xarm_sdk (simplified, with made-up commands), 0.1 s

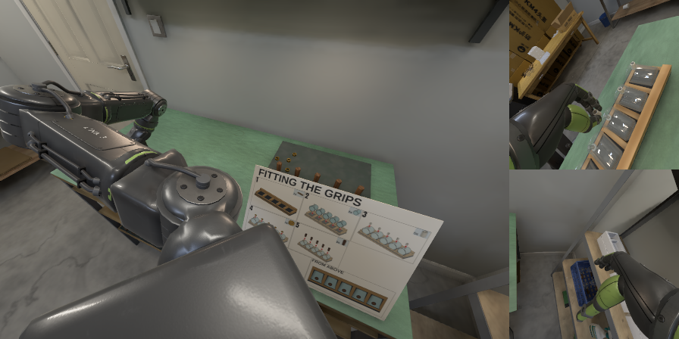R 504 -189 506, 0 0 -100, 100 0 0, 96, tips 15 -12 123, 21 106 124, 4 106 125, -13 107 122, -28 104 102. L -123 698 148, -2 -1 -100, 99 16 -2, 2, tips 14 -38 124, 25 -57 126, 6 -54 125, -10 -43 56, -22 -42 51. Base. Head 66 46. Camera 52 75 615, 28 63 -72, 91 -41 0
right.set_servo_cartesian([504.4, -189.4, 505.5, -179.9, 0.0, 90.0])
right.set_gripper_position(850)
right.move_thumb(14.9, -12.0, 123.1)
right.move_index(21.1, 105.7, 124.2)
right.move_middle(3.9, 106.3, 125.3)
right.move_ring(-12.5, 106.7, 121.6)
right.move_little(-28.1, 104.4, 102.2)
left.set_servo_cartesian([-123.2, 697.7, 148.4, -178.6, 0.1, 99.3])
left.set_gripper_position(19)
left.move_thumb(14.4, -38.4, 124.3)
left.move_index(24.5, -57.1, 125.9)
left.move_middle(5.9, -53.9, 125.2)
left.move_ring(-10.3, -43.1, 55.8)
left.move_little(-21.8, -41.6, 51.1)
base.move(0.0, 0.0, 0.0)
head.move(66.0, 46.0)

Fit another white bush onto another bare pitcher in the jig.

right.set_servo_cartesian([505.0, -188.9, 505.3, -179.9, 0.0, 90.0])
left.set_servo_cartesian([-120.9, 697.7, 137.0, -177.1, -0.3, 99.3])
left.set_gripper_position(0)
left.move_thumb(16.8, -47.3, 121.4)
left.move_index(22.4, -48.6, 123.2)
left.move_middle(5.9, -52.6, 124.7)
left.move_ring(-10.7, -42.6, 56.0)
left.move_little(-21.1, -40.8, 52.1)
base.move(0.1, 0.0, 0.0)
head.move(65.9, 46.0)
